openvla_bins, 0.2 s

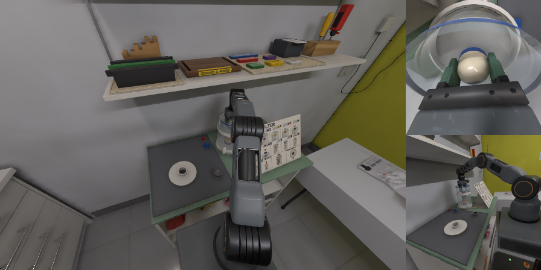R 183 -76 862, 0 73 68, -99 10 -12, 55. Base. Camera 745, 0 -73 -68

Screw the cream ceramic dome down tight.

128 128 128 128 128 128 190 128 128 128
